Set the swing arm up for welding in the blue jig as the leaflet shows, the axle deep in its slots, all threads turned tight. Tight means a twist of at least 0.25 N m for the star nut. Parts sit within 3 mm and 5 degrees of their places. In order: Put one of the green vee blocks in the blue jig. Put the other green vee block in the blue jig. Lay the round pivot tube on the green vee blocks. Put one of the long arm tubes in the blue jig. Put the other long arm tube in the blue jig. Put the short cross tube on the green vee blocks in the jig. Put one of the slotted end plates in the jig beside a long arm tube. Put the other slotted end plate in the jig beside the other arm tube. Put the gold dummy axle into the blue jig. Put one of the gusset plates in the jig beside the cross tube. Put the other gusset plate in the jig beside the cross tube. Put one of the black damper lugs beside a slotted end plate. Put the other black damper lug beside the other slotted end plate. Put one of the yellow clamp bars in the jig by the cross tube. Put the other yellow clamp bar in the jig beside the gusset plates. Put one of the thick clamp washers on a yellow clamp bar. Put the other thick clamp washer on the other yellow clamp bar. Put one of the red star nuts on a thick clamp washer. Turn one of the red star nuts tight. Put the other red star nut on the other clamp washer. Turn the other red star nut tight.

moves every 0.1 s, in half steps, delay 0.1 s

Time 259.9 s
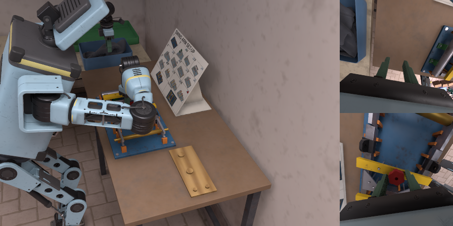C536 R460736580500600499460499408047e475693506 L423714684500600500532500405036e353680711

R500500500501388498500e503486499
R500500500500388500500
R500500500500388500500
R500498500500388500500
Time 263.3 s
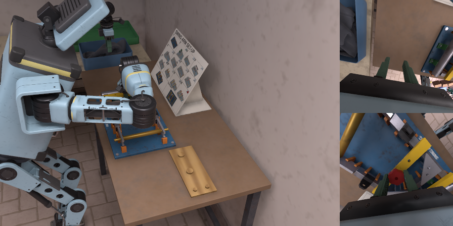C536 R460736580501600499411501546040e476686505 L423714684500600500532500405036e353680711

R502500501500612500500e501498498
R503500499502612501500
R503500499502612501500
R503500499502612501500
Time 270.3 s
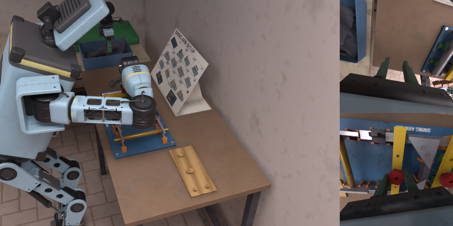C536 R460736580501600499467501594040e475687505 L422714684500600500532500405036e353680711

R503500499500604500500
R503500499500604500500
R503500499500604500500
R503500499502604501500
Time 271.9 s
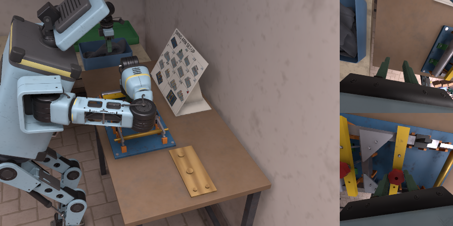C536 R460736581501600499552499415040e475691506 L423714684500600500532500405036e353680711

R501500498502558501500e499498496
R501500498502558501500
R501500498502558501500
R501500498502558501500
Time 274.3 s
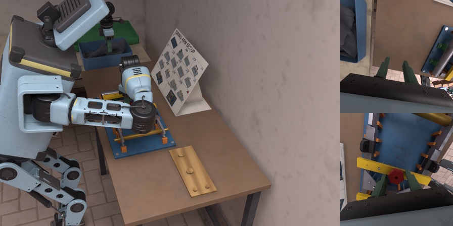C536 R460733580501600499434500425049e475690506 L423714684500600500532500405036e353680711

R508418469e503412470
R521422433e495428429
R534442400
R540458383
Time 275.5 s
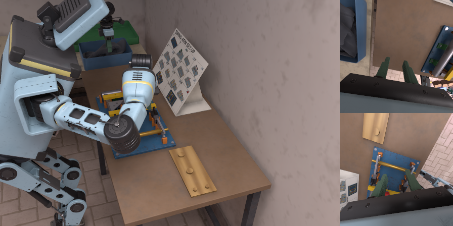C536 R475709535500600500434500425049e462676462 L423714684500600500532500405036e353680711

hold
hold
hold
hold
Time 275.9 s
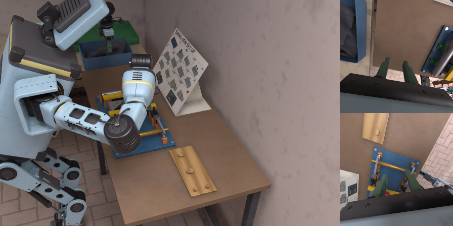C536 R475709535500600499434500425049e462676462 L423714684500600500532500405036e353680711

hold
hold
hold
hold
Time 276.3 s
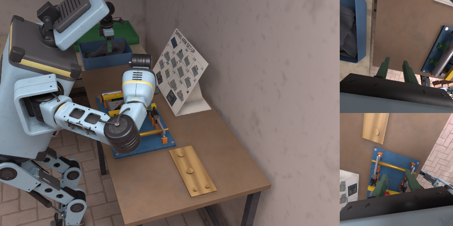C536 R475709535500600499434500425049e462676462 L423714684500600500532500405036e353680711

done
